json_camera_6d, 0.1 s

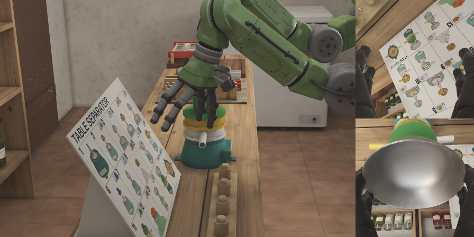R 70 -120 1452, -28 90 33, -11 31 -94, 126, tips 18 -73 146, 18 74 146, -18 76 145, -18 -77 145. L 14 5 1232, -31 89 33, -68 3 -73, 126, tips 18 74 147, 18 -74 146, -18 -74 146, -18 74 146. Base. Camera 594, -3 -95 -32
{"right": {"position": [0.070, -0.120, 1.452], "rotation": [0.955, 0.298, -0.013, -0.110, 0.312, -0.944], "gripper": 0.126, "thumb": [0.018, -0.073, 0.146], "index": [0.018, 0.074, 0.146], "middle": [-0.018, 0.076, 0.145], "ring": [-0.018, -0.077, 0.145]}, "left": {"position": [0.014, 0.005, 1.232], "rotation": [0.664, 0.453, -0.594, -0.679, 0.033, -0.733], "gripper": 0.126, "thumb": [0.018, 0.074, 0.147], "index": [0.018, -0.074, 0.146], "middle": [-0.018, -0.074, 0.146], "ring": [-0.018, 0.074, 0.146]}, "base": [0.000, 0.000, 0.000]}

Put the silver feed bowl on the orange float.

{"right": {"position": [0.071, -0.114, 1.455], "rotation": [0.955, 0.298, -0.013, -0.110, 0.313, -0.943], "gripper": 0.116, "thumb": [0.018, -0.066, 0.148], "index": [0.018, 0.062, 0.150], "middle": [-0.018, 0.057, 0.150], "ring": [-0.018, -0.056, 0.152]}, "left": {"position": [0.013, 0.005, 1.233], "rotation": [0.664, 0.453, -0.595, -0.679, 0.033, -0.733], "gripper": 0.126, "thumb": [0.018, 0.073, 0.147], "index": [0.018, -0.074, 0.146], "middle": [-0.018, -0.074, 0.146], "ring": [-0.018, 0.074, 0.146]}, "base": [0.000, 0.000, 0.000]}
